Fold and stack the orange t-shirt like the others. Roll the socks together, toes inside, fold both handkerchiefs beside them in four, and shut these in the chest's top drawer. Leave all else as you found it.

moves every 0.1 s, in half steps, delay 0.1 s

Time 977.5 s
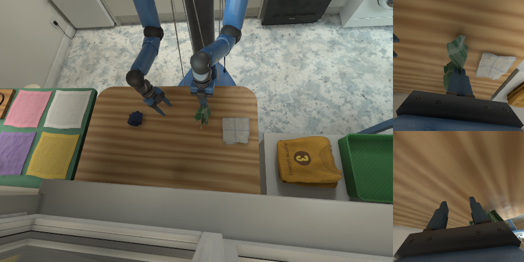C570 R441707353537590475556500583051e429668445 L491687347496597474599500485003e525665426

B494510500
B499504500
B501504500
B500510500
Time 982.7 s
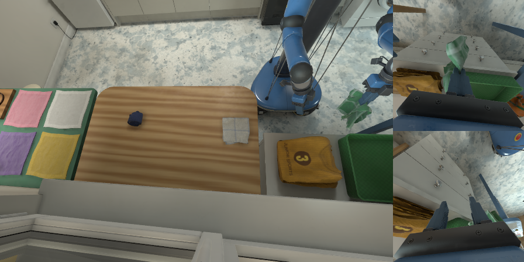C570 R607707345537590476556500583051e596668437 L657687338496597475599500485003e692665418

hold
hold
hold
hold
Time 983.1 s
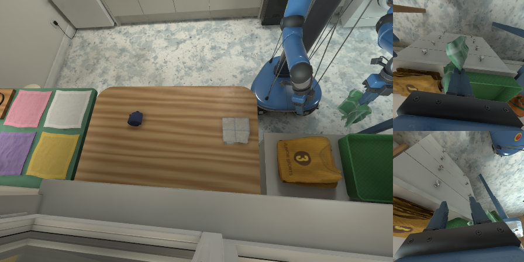C570 R607707345537590476556500583051e596668437 L657687338496597475599500485003e692665418

hold
hold
hold
hold
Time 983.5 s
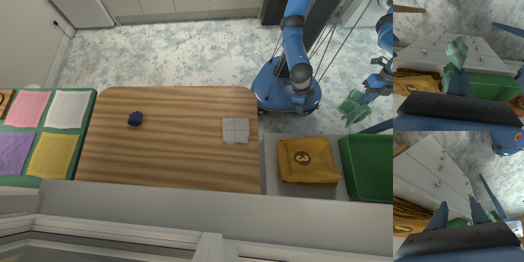C570 R607707345537590476556500583051e596668437 L657687338496597475599500485003e692665418

hold
R500504500500502500500
R499510498497506499500
R501514497496514497500
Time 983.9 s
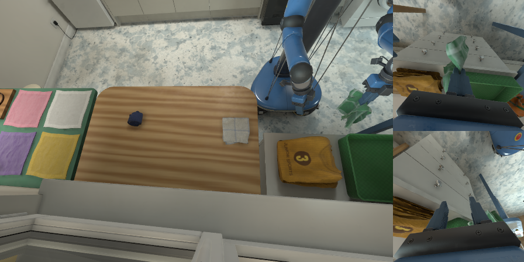C570 R607707344537590475557500582051e596668437 L657687338496597475599500485003e692665418

R500516496495520496500
R497520495493524495500
R497524495493528495503
R497524495493530495500
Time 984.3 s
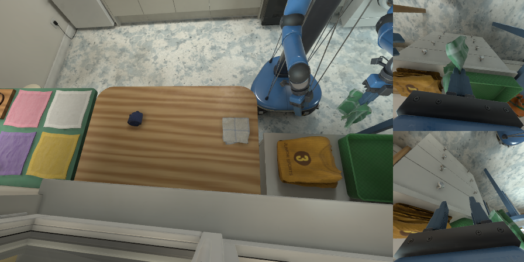C570 R607711343535588467567501574051e596669442 L657687338496597475599500485003e692665418

R499526494491532496500
R499528494491530496500
R497528495492530493500
R496528493492530493500
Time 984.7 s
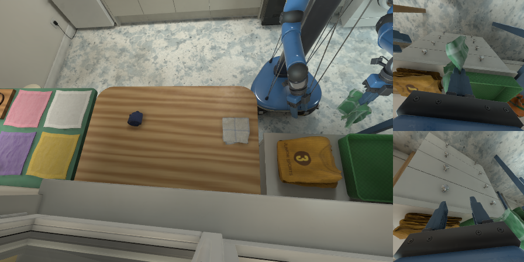C570 R607717342529584454583502556054e597669448 L657687338496597475599500485003e692665418

R497528490491530496500
R497530490493530495503
R497530486493530495500
R499534480492528497500
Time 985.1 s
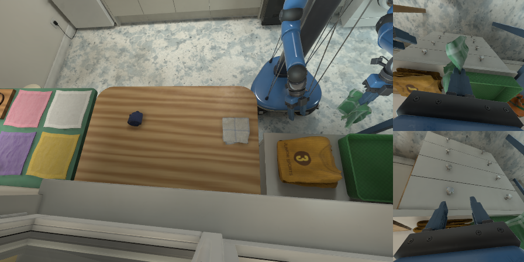C570 R606724340521580444593500536054e597669453 L657687338496597475599500485003e692665418

R500536478490524498500
R498536474490524498500
R497536472491524500500
R500536473491524500500
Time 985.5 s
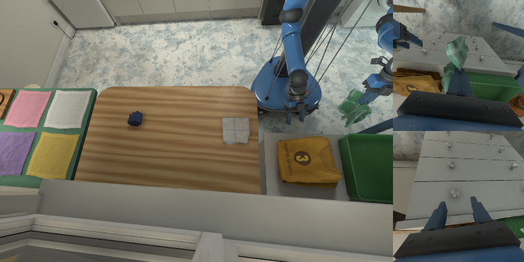C570 R605732335511576435599500516057e597669451 L657687338496597475599500485003e692665418

R501534475491524500500
R500528478493522499500
R500524482495518498500
R501520484495512498500
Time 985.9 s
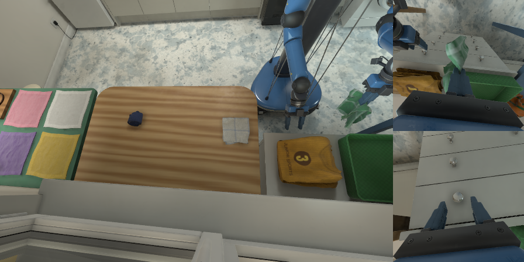C570 R605739329499571430600501499057e598669445 L657687338496597475599500485003e692665418

R501516488497508499500
R500510496
hold
R500498500
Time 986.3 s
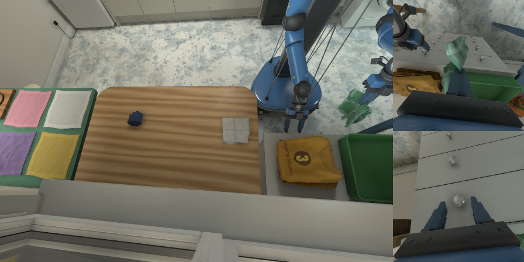C570 R605743327494570429600500492057e599669441 L657687338496597475599500485003e692665418

hold
hold
R500500500
hold
R501502497
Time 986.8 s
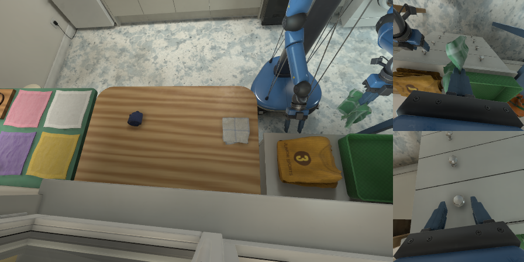C570 R605743327494570429600500492057e599669441 L657687338496597475599500485003e692665418

R499506494
R499510489
R500512487498500501495
R499516485
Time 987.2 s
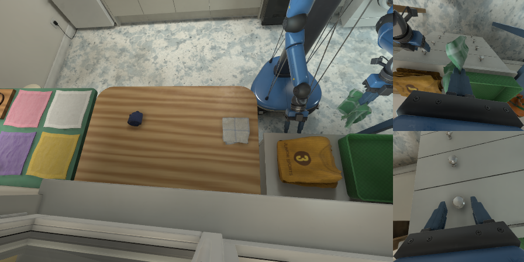C570 R605745325494570428600500492057e599668439 L657687338496597475599500485003e692665418

R500518482500500500492
R499518480
R497516481500500500494
R497514486
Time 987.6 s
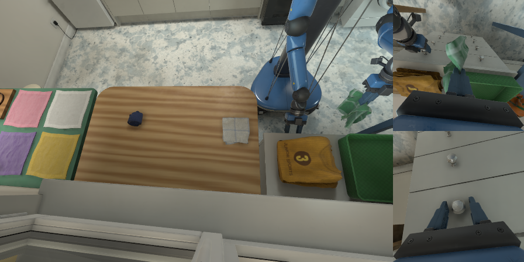C570 R605749321494569428600500492047e600667432 L657687338496597475599500485003e692665418

R500510491
R501506493
hold
hold
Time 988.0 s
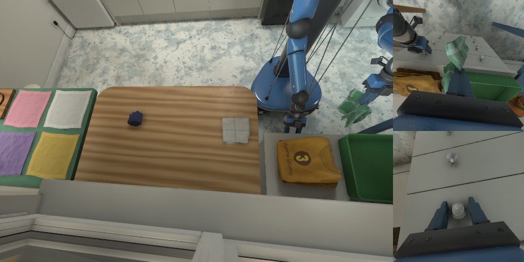C570 R605751319494569428600500492047e600666427 L657687338496597475599500485003e692665418

R500500500
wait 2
R500498500500500500460
R500498500500500500460
R500500500500500500460
hold
R500500500500500500460
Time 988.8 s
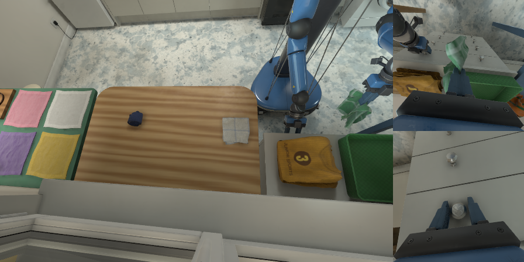C570 R605751318494569428600500492036e600666427 L657687338496597475599500485003e692665418

R503500501499500498466
hold
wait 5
R503500505
R503500510
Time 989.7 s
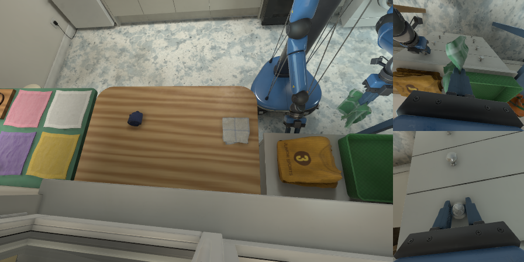C570 R604751318494569428600500492034e600666427 L657687338496597475599500485003e692665418

R503500519
R504498529
R506500542
R506500551
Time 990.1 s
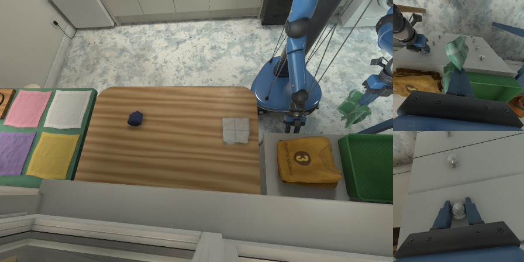C570 R605751321494569428600500492034e600667430 L657688338496597475599500485003e692665418

R506500551
R505500545
R504500538
R506500538
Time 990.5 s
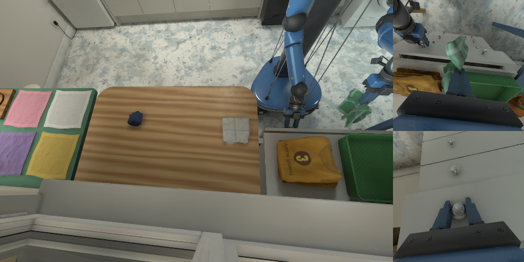C570 R605751331494569428600500492034e599669440 L657687339496597475599500485003e692665418

R504500538
R505500540
R506500542
R506500542
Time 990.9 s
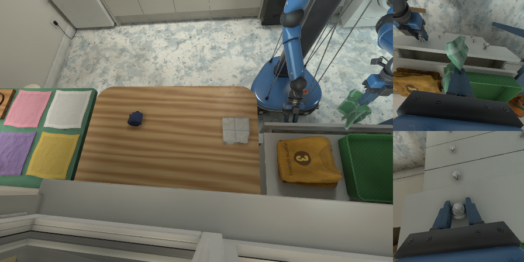C570 R606751339494569428600500492034e598669448 L657688338496597475599500485003e692665418

R506500542
R505500540
R505500540
R505500540
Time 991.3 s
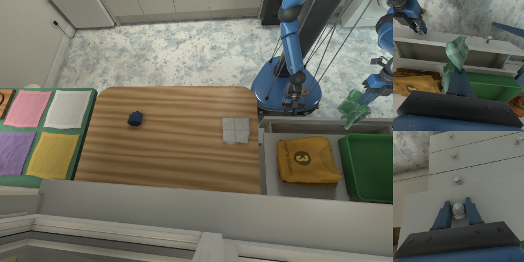C570 R607751348494569428600500492034e596669457 L657688338496597475599500485003e692665418

R505500536
R504500529
R504500521
R505500513
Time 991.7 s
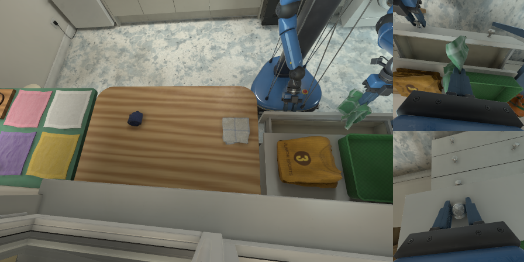C570 R607751355494569428600500492034e595668463 L657688338496597475599500485003e692665418

R504500507
hold
hold
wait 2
R504500507502500499500
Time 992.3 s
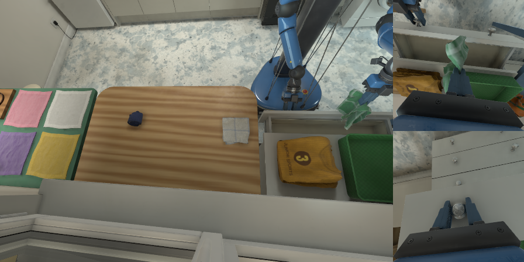C570 R607751355494569428600500492034e594668464 L657688338496597475599500485003e692665418

R503500510
R504500516
R504500521
R505500527
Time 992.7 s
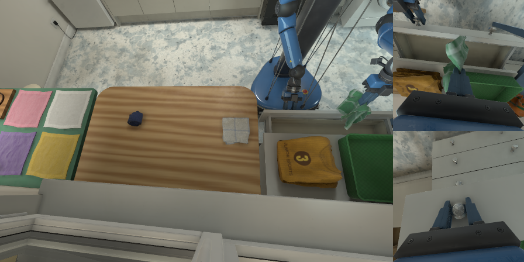C570 R607751357494569428600500492034e594668465 L657688338496597475599500485003e692665418

R506500529
R505500527
R505500522
R504500516
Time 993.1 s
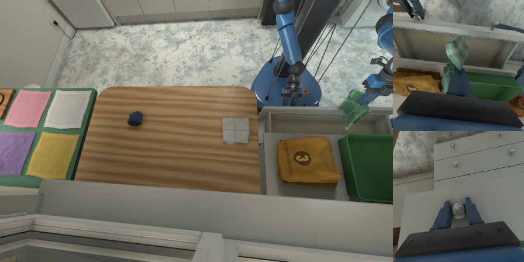C570 R608751362494569428600500492034e592667469 L657688338496597475599500485003e692665418

R504500512
hold
hold
hold
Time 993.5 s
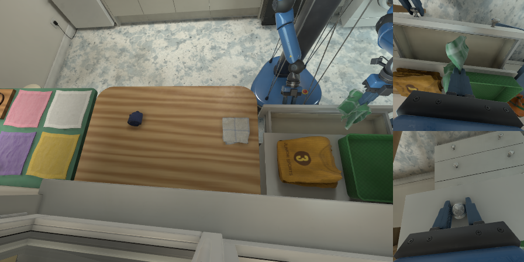C570 R608751365494569428600500492034e591667471 L657687338496597475599500485003e692665418

hold
hold
hold
R504500503
R504500507
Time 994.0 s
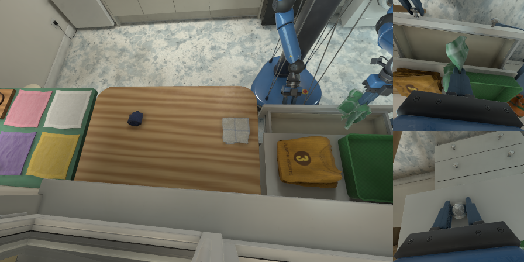C570 R608751365494569428600500492034e591667471 L657688338496597475599500485003e692665418

R505500513
R505500518
R506500520
R506500520
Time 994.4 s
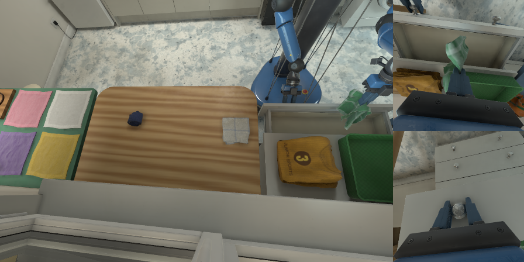C570 R608751367494569428600500492034e590666472 L657688338496597475599500485003e692665418

R506500515
R505500509
hold
R504500503
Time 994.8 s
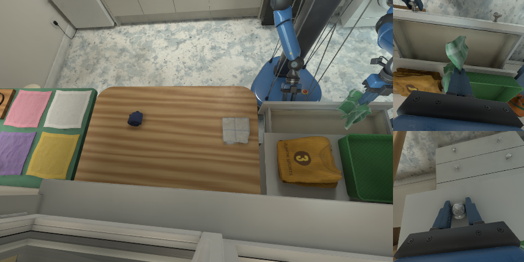C570 R608751369494569428600500492034e589666474 L657687338496597475599500485003e692665418

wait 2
R505500504
R505500509
R504500516
R506500520
R505500518
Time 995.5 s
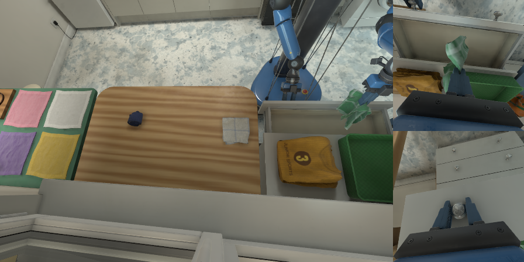C570 R608751371494569428600500492034e588666475 L657688338496597475599500485003e692665418

R504500512
hold
hold
hold
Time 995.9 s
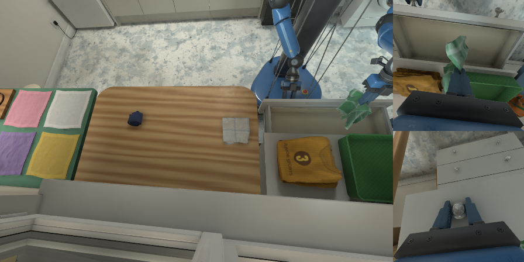C570 R609751373494569428600500492034e587665477 L657687338496597475599500485003e692665418

R505500504
R505500509
R506500515
R506500520
R504500516
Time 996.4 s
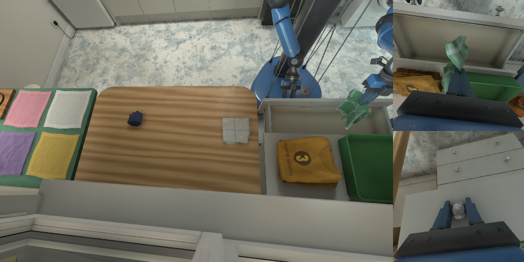C570 R609751375494569428600500492034e586665477 L657688338496597475599500485003e692665418

R504500512
hold
hold
hold
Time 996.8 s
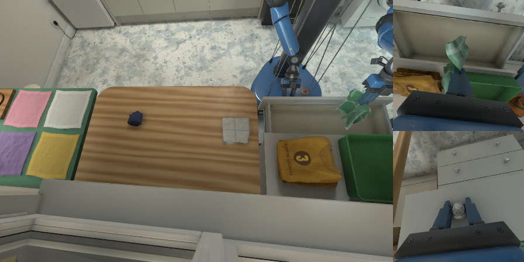C570 R609751377494569428600500492034e585664478 L657688338496597475599500485003e692665418

hold
hold
hold
R504500507
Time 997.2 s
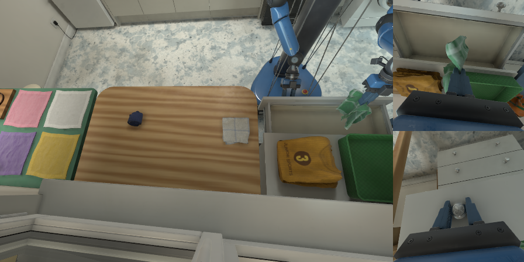C570 R609751377494569428600500492034e585664478 L657688338496597475599500485003e692665418

R505500509
R504500516
R505500522
R505500527
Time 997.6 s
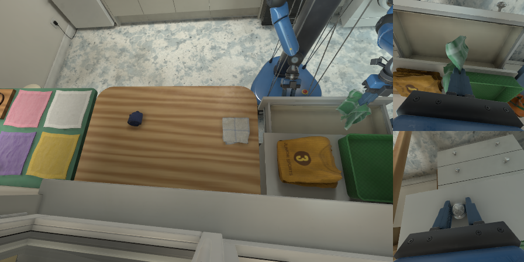C570 R609751377494569428600500492034e584664478 L657688338496597475599500485003e692665418

R506500529
hold
hold
R504500525
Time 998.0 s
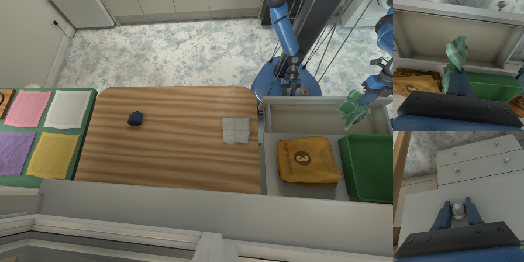C570 R609751377494569428600500492034e584664478 L657688338496597475599500485003e692665418

R504500521
R505500513
R504500507
R505500504
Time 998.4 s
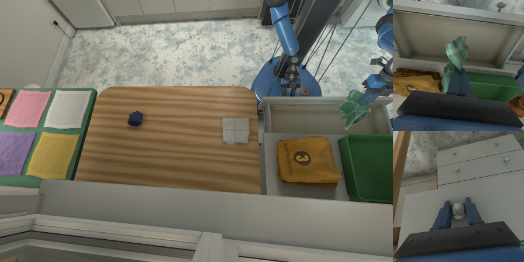C570 R609751377494569428600500492034e584664479 L657688338496597475599500485003e692665418

R504500503
R504500503
hold
hold
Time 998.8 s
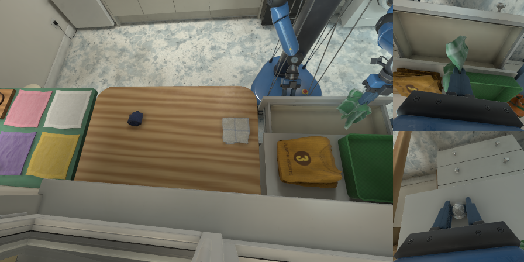C570 R609751377494569428600500492034e585664479 L657688339496597475599500485003e692665418

R504500500
hold
R504500500500500500522
hold
hold
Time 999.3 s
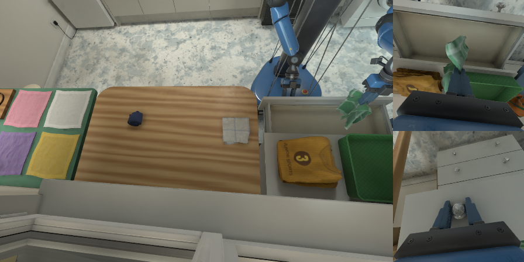C570 R609751377494569428600500492034e585664478 L657687338496597475599500485003e692665418

hold
hold
hold
hold
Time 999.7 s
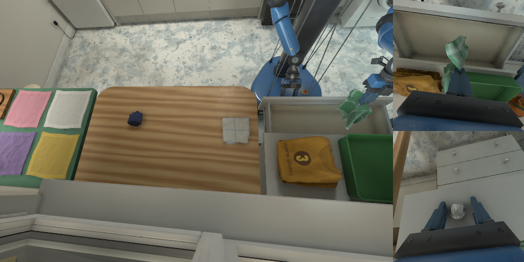C570 R610751377494569428600500492056e584664478 L657687338496597475599500485003e692665418

hold
hold
hold
hold
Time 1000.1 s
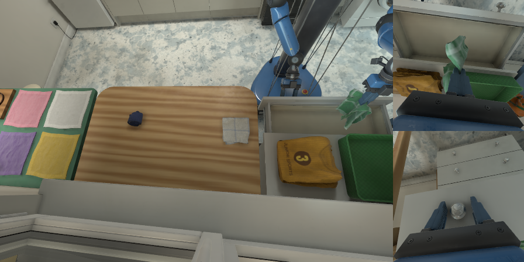C570 R609751377494569428600500492056e585664478 L657687338496597475599500485003e692665418

hold
hold
hold
hold
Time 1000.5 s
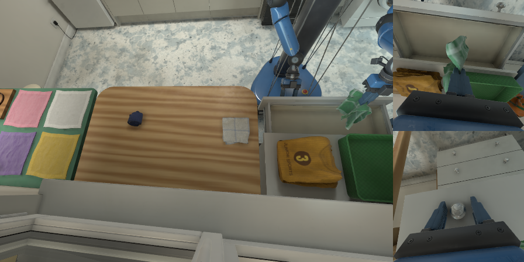C570 R609751377494569428600500492056e585664478 L657687338496597475599500485003e692665418

hold
hold
R500496504
R501492511
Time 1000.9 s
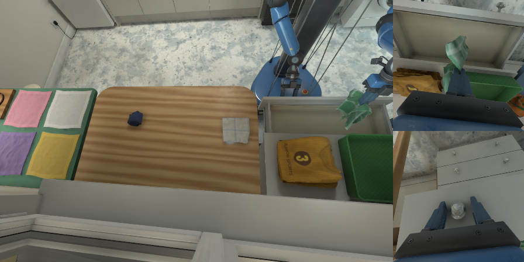C570 R609751377494569428600500492056e585664478 L657687338496597475599500485003e692665418

R499488516
R499484521
R502476521
R502472521
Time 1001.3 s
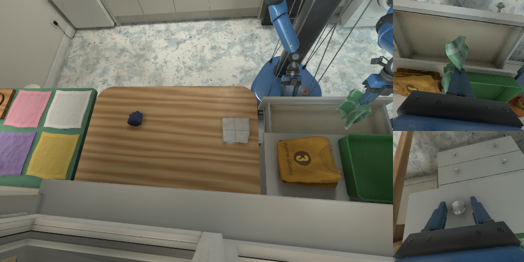C570 R609747380494569428600500492056e582663481 L657687338496597475599500485003e692665418

R499464516502500499500
R497454511504500500496
R497446504504500500500
R497442499504500500495
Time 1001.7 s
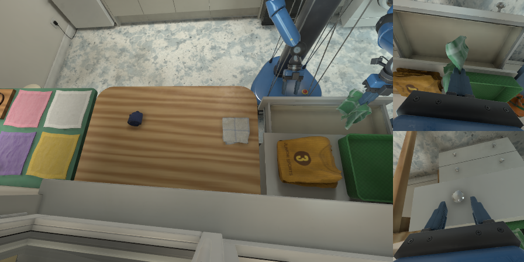C570 R609739384494571430600500492056e577660485 L657687338496597475599500485003e692665418

R495442494506500499500
R491442487506498499500
R486450478507494501497
R484458468509492500494
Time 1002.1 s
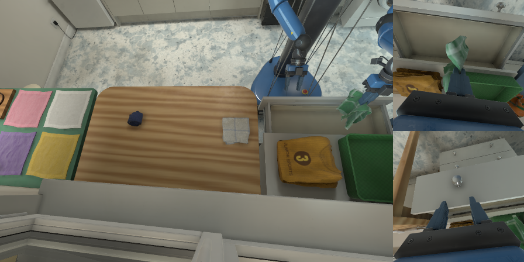C570 R608726382496574433600500493048e579658490 L657687338496597475599500485003e692665418

R481466458510488502500
R479474450512482501500
R476478445512480501500
R475478443512480501495
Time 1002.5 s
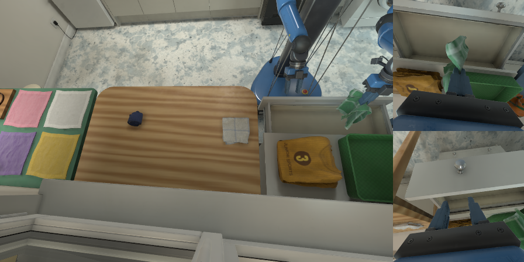C570 R603719372502579439600500504045e592661488 L657687338496597474599500485003e692665418

R474482446513480503500
R473484451513480503500
R473484460510476502500
R472486467506472504496
